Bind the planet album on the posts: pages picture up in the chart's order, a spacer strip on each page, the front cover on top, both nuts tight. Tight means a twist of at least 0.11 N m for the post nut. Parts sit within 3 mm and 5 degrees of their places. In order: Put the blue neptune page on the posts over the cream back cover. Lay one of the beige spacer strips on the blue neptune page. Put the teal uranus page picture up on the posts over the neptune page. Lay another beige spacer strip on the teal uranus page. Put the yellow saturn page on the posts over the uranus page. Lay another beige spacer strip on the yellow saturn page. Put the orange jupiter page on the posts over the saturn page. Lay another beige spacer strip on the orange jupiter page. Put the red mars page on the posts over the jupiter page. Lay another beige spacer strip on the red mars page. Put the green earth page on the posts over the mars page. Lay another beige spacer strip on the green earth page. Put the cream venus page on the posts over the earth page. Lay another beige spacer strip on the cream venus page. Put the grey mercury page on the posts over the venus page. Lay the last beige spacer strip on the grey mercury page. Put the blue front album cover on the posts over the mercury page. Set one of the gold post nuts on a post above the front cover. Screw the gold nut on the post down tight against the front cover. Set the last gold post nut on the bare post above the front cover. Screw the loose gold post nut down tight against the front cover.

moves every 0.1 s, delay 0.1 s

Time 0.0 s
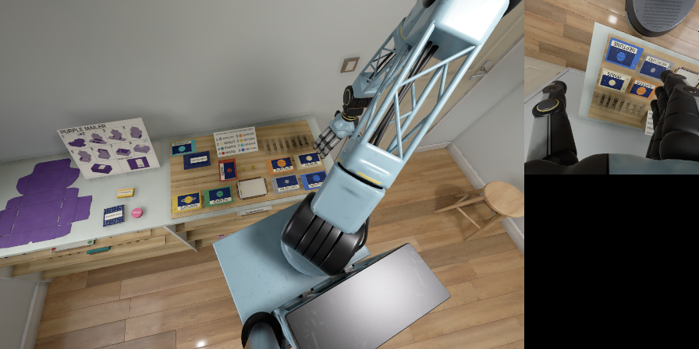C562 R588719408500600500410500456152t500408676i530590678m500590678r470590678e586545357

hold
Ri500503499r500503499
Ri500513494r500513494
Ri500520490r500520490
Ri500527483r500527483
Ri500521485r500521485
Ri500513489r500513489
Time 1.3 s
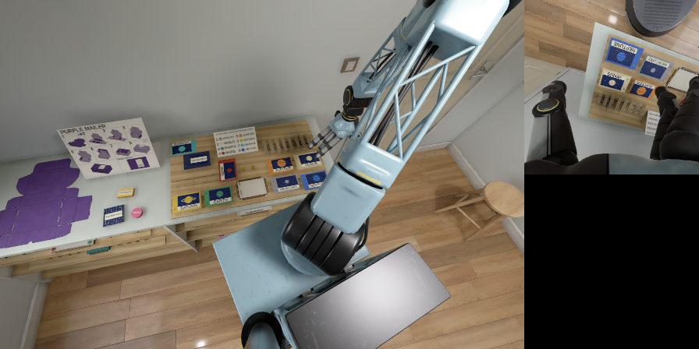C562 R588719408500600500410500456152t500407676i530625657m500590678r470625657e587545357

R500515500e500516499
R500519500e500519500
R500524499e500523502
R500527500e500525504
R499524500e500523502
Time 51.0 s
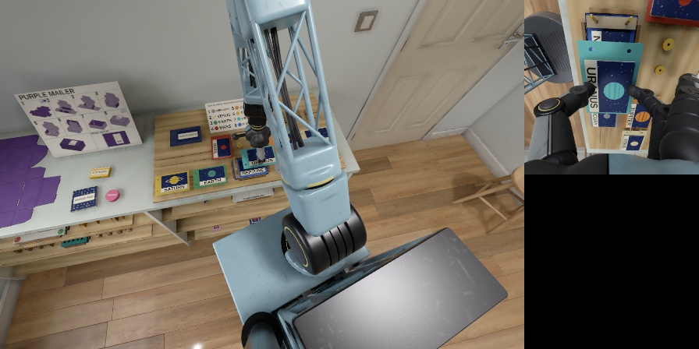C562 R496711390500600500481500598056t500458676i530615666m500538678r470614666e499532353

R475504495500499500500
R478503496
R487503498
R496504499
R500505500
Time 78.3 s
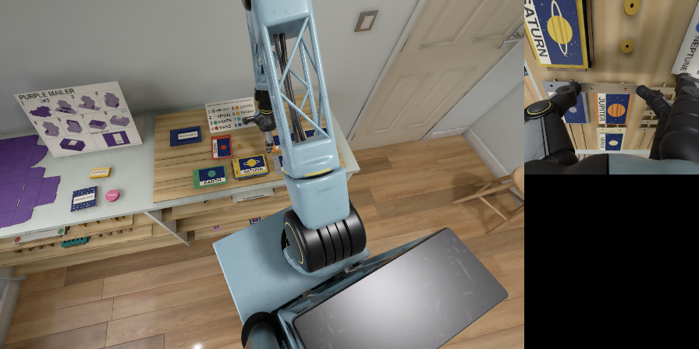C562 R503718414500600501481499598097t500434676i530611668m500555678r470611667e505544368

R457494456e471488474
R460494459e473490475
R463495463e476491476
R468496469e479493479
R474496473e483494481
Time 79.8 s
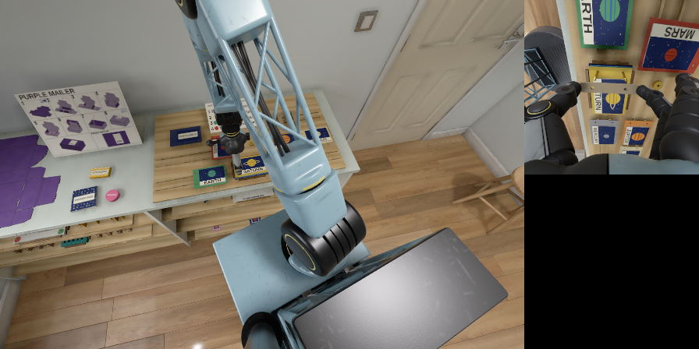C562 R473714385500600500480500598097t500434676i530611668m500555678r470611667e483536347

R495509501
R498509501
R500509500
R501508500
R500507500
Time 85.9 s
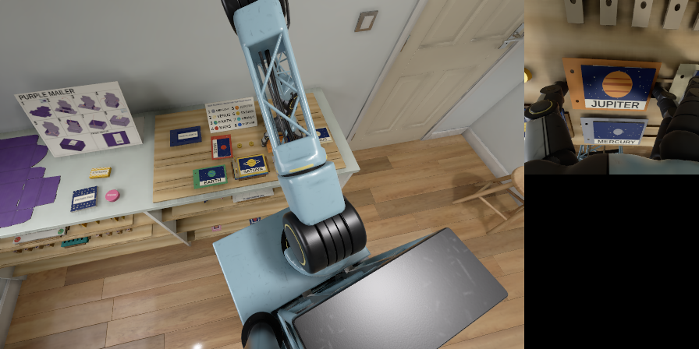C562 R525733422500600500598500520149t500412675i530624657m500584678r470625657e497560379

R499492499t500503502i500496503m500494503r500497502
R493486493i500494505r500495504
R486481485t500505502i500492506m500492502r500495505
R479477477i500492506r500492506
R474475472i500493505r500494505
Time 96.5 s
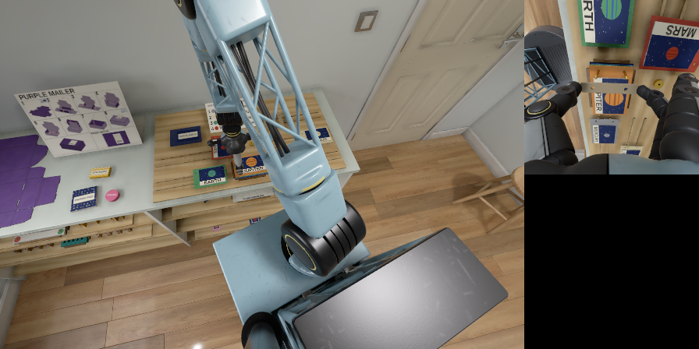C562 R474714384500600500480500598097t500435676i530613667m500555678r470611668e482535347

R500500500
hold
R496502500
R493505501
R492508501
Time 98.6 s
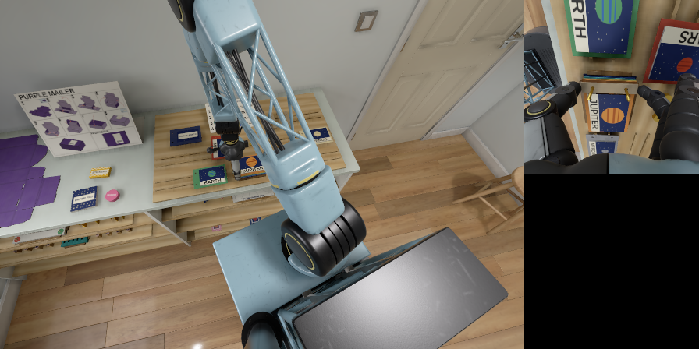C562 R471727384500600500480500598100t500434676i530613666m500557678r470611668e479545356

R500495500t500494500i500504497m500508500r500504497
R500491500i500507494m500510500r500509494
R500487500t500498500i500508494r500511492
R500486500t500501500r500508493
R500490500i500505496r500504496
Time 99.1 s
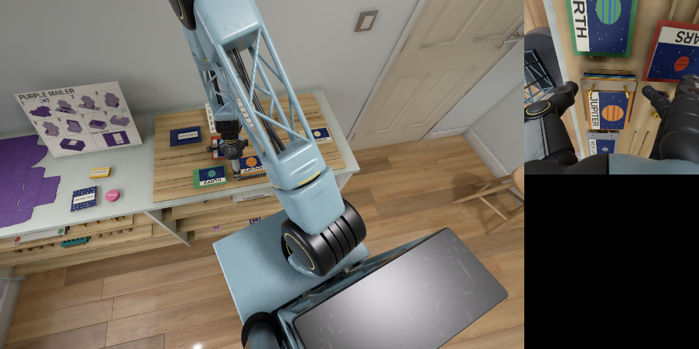C562 R471724385500600500480500598115t500429676i530617663m500567678r470620661e479543354

Ri500505496r500504496
R500500500r500503497
hold
R499500499500501500500t500502500m500498500r500505495
R495500499500507500500t500505500i500501499m500495500
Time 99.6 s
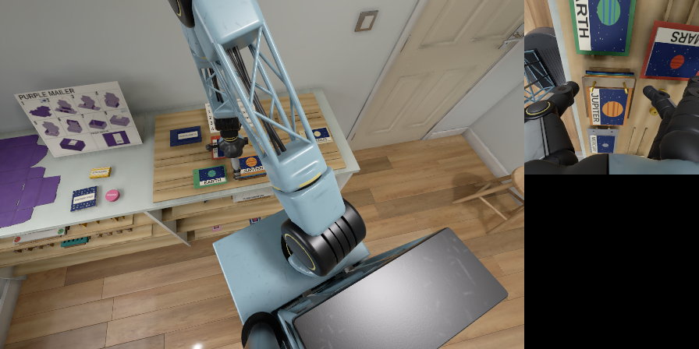C562 R471721385500600500480500598114t500430676i530624658m500568678r470619662e480541352

R490501499500514499500t500509500m500491500
R486502502500521499500t500511500m500490500
R484502506501527499500m500489500r500506495
R484502514501531499500t500506500m500489500
R483502519500533499500t500505500m500489500
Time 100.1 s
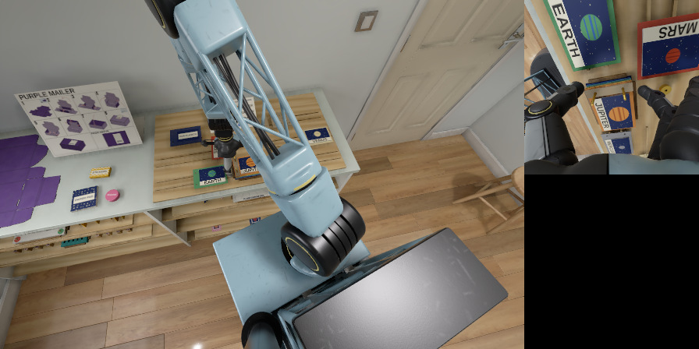C562 R466722385501600500509500600093t500440676i530625657m500556678r470620661e471543348

R484502524499535499500t500506500m500495500e464520486
R485502528499536498500t500508500m500495500e464523488
R485502531499536498500t500509500m500496500e469525493
R487502533500535499500t500501500m500498500e474526497
R489502532500534499500t500502500i500496504m500494500r500498502e479526501
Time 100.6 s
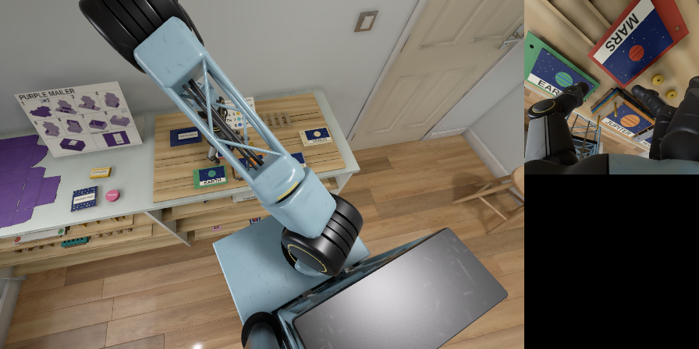C562 R458723398504600496568500574073t500449676i530625657m500546678r470625657e454554342

R490502530499531499500t500502500i500499500m500499500r500500499e483525504
R492502528499527500500t500501500i500500499m500499500e487523506
R493502525499523500500t500504500i500498501m500496500r500499501e491519507
R495501518500518500500t500501500i500502499m500501500r500503497e495514507
R497501513500512500500i500502499m500501500e497509504
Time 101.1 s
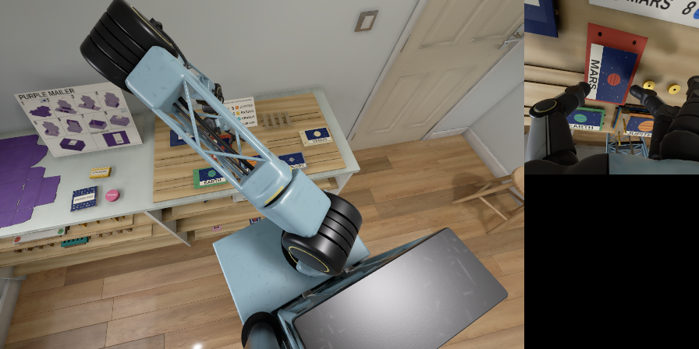C562 R453724413503600492596500528068t500451676i530623658m500542678r470620661e445567344

R499501507500506500500t500502500r500505496
hold
Ri500501499
Rr500501499
Rt500501500
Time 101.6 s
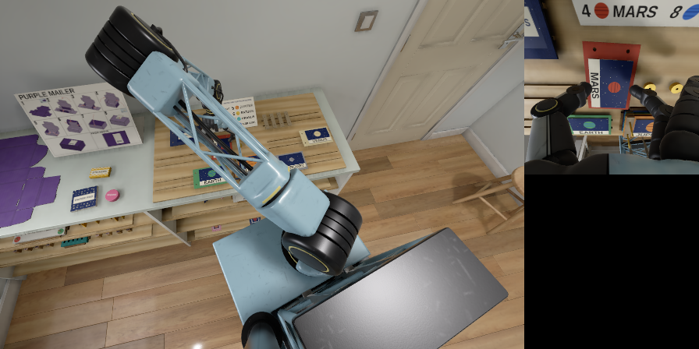C562 R452724417502600492599499517066t500453676i530623659m500543678r470625657e444570345

R501502499
R501504498
R501506498500501500500
R501506499
R501506499
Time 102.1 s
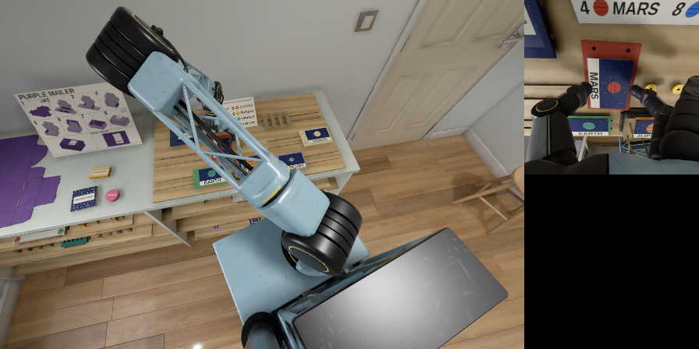C562 R452726416502600492599500516066t500454676i530623659m500543678r470625657e444570346

R501505500
R501504500
R501503500
R501503500
hold
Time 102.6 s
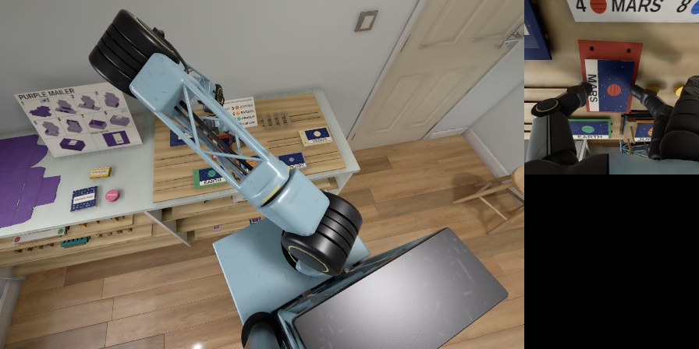C562 R452728416502600492599500516066t500454676i530623659m500543678r470625657e444572347

R500502500
hold
R500501499
R500500500
hold
Rt500501500
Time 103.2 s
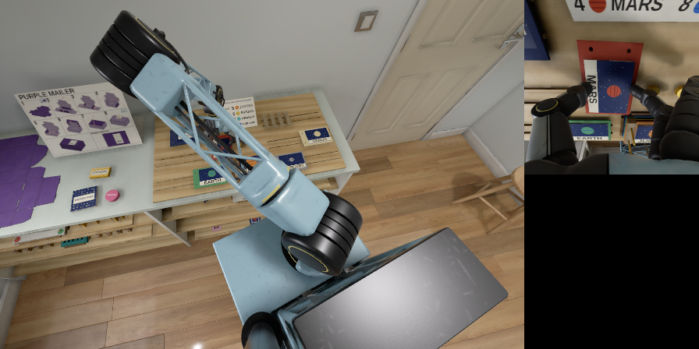C562 R452729416502600492599500516065t500454676i530623659m500543678r470625657e444572347

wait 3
R501500499t500502500m500498500
Rt500505500m500495500
Rt500509500m500491500
Rt500511500m500495500
Rt500505500m500495500
Rt500502499i500501499m500496499r500499501
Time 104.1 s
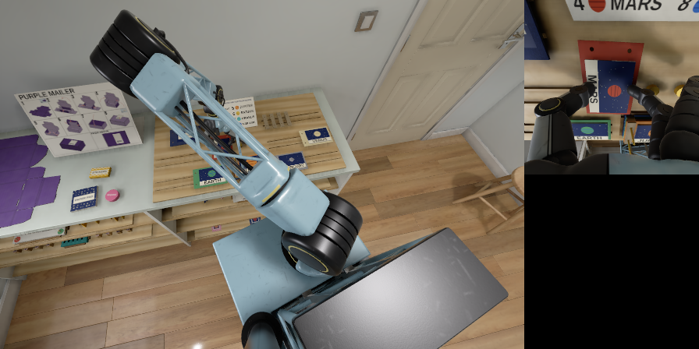C562 R452729416502600492599500516056t500460677i530623659m500539679r470625657e444572347

Rt500504498i500498502m500492498r500495505
Rt500504499i500495504r500493506
R500500500i500494505r500493506
R500499500i500495504r500495504
R500497501
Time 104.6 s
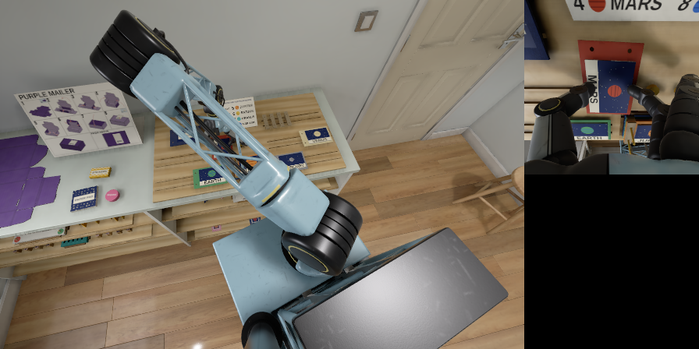C562 R452729416502600492599499516056t500459676i530616665m500539678r470616664e444572347

R500496501
R500494501
R501492500i500501499r500501499
R504484499500494500500
R508476497500487500500
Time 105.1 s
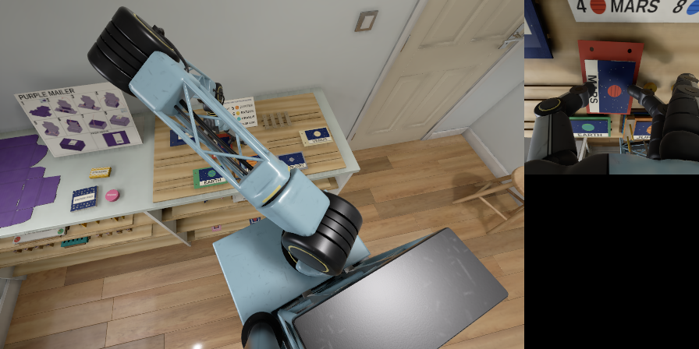C562 R453726416502600492599499517056t500459676i530612667m500538678r470612668e444570346

R514469494501480500500
R519468490501475500500
R524470486501471500500
R529475483501468501500
R534482480501465501500
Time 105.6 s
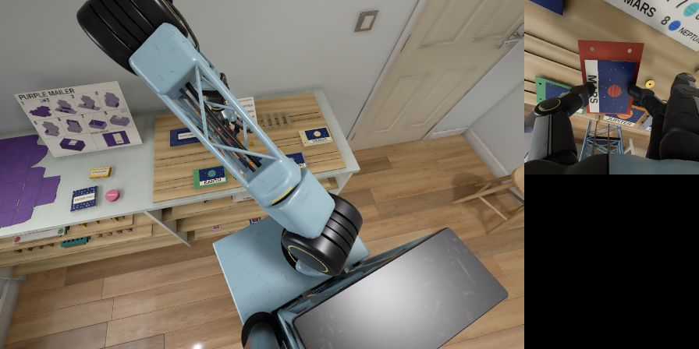C562 R464710410504600496579500562056t500459676i530610669m500538678r470610669e457550341

R538488478501464501500
R540495477500464501500e539473505
R541499476500464501500
R539503477500466501500
R537505479500469501500
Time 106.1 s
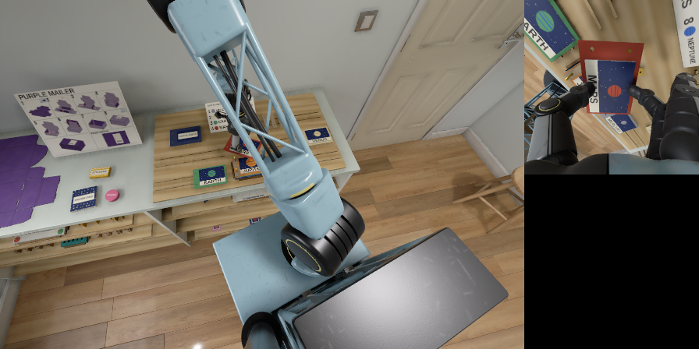C562 R482707400502600500530499595056t500459676i530610669m500538678r470610669e475537343

R533507482499472501500
R530508483499475501500
R524506486500480501500
R517505490500486500500
R509503495499492500500
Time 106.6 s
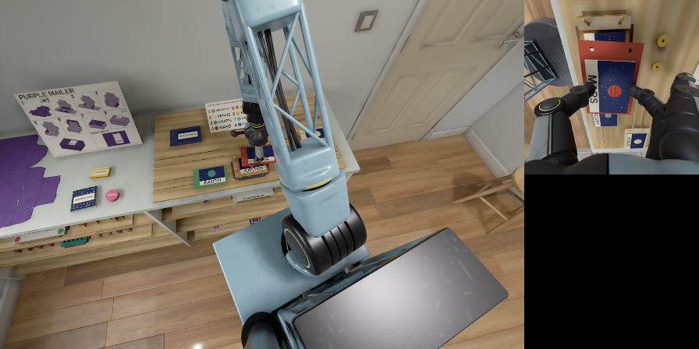C562 R497710391500600501485499599056t500459676i530610669m500538678r470610669e496532351

hold
hold
hold
R495501498
R490502497
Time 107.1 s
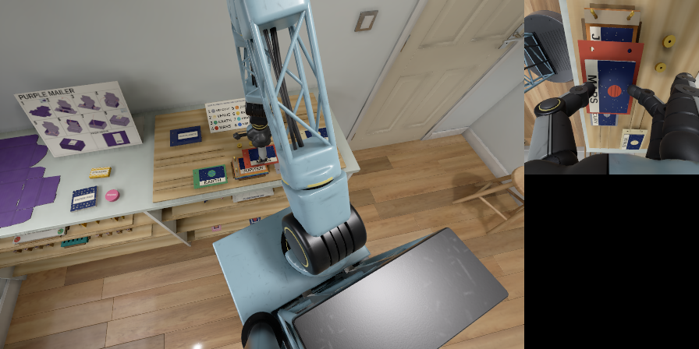C562 R499711390500600500480500598056t500459676i530610669m500538678r470610669e499532352

R481502496
R475503495
R476503495
R481503496
R490503499
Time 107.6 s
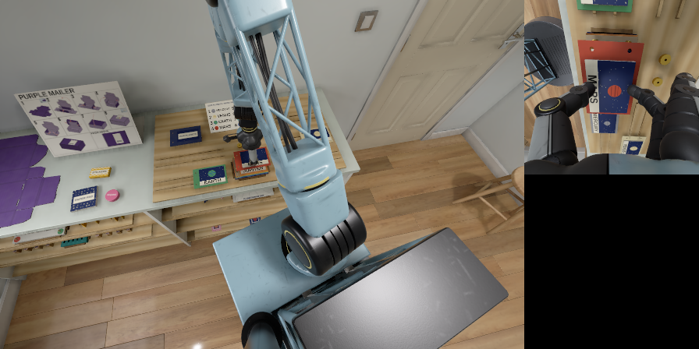C562 R489712388500600500481500598056t500459676i530610669m500538678r470610669e492533350

R496504500
R500505500
R501506500
R501507500
R500507500
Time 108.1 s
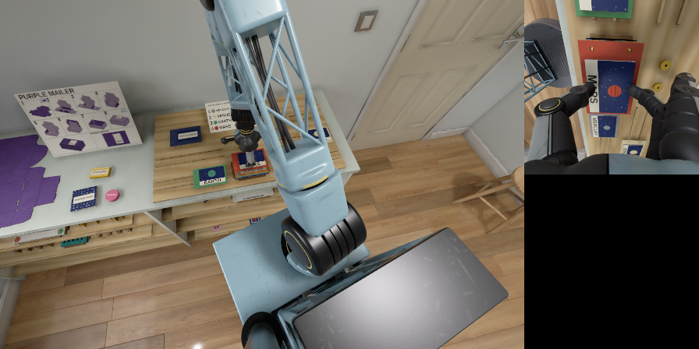C562 R487715388500600500481500598056t500459676i530610669m500538678r470610669e490535352

R500507500
R500506500
hold
hold
hold
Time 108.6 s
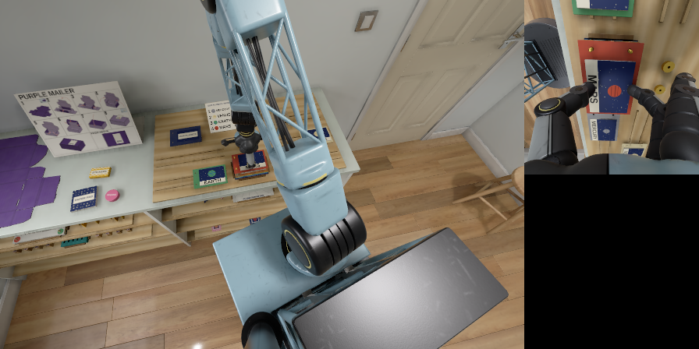C562 R487718388500600500481500598056t500459676i530610669m500538678r470610669e490538354

R501507499i500505496m500493499r500505496
R500513500t500502499m500496499
R500514500t500498500i500509493m500502500r500509493
R500510500t500495500m500506500
Rt500494500i500514488r500514488
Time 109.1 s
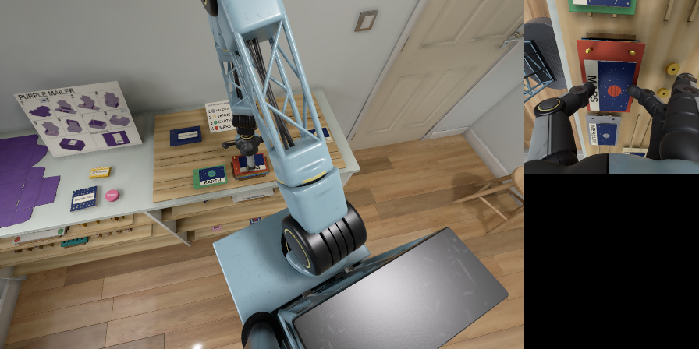C562 R487722387500600499480501598057t500458676i530613666m500539678r470613666e490541358

R500500501t500496500i500511491
R500495500
R500491500i500504496r500503497
R500487500r500503497
R500486500
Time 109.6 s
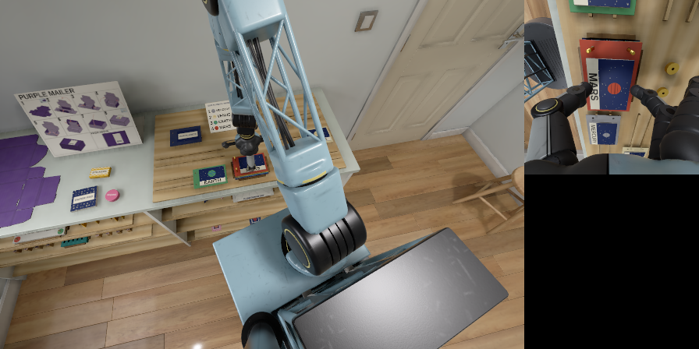C562 R487721388500600500481500598067t500454676i530624657m500544678r470620661e490540358

R500490499r500503497
hold
hold
Rr500506494
R501500501t500498500m500502500
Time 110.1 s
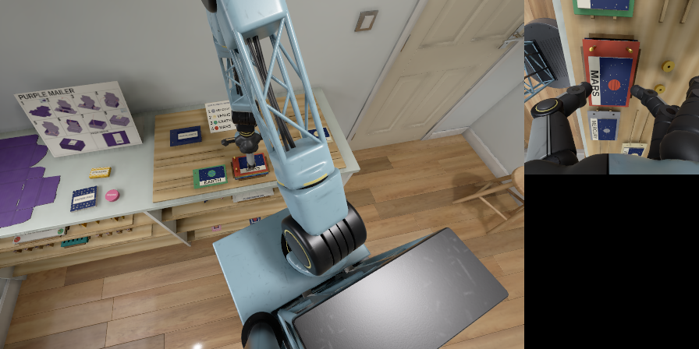C562 R487717387500600500481500598067t500454676i530625657m500544678r470618663e490537354

R504501506t500495500m500505500
R508502513t500491500m500508500
R513502520t500489500m500510500
R516503525t500488500m500511500
R520503530t500488500m500512500
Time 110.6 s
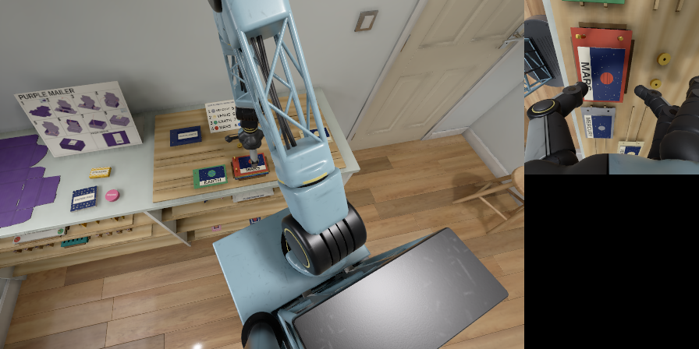C562 R491718394500600500480500598085t500445676i530625657m500553678r470619662e492539357

R522503535t500488500m500512500
R524504538t500488500m500512500e512511518
R526505540501500500500t500487500m500511500e512513519
R527504542t500488500m500511500
R529504543t500488500m500511500
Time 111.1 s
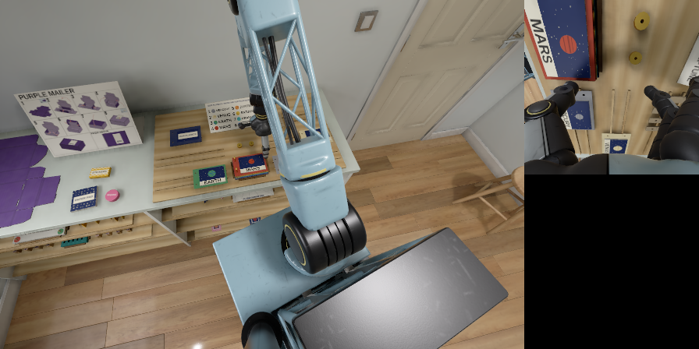C562 R503720413500600500480500598121t500427676i530625657m500572679r470619662e499544366

R529504545m500511499
R529505545t500489500m500511500
R529504544t500488500m500510500
R528504543m500506500
R527504542t500496500
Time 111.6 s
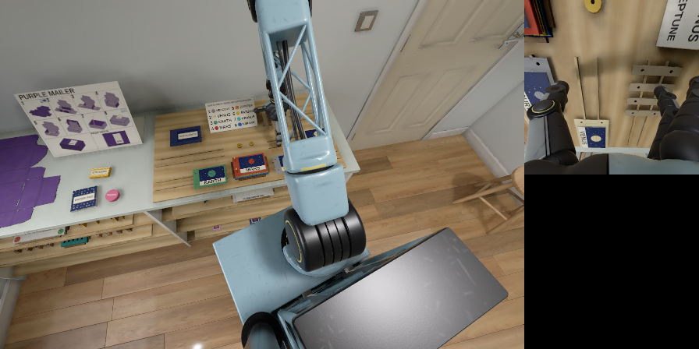C562 R519723436500600500480500598152t500409676i530625657m500590678r470619662e507553377

R525504540t500499500
R523504536
R521504532501499500500
R518503528
R515503523e506514509
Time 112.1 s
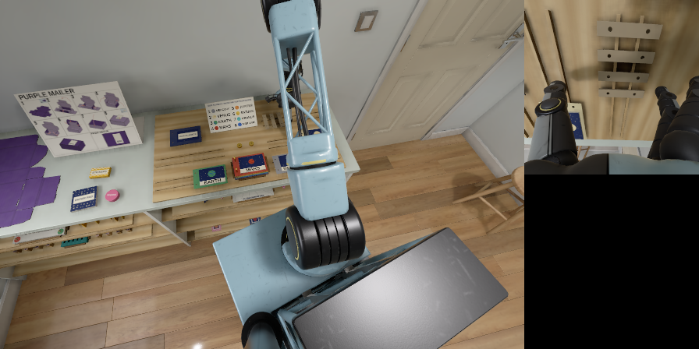C562 R531725456500600500480500598152t500407676i530625657m500590678r470619662e515563386

R511502517
R507502511
R504500506
hold
hold
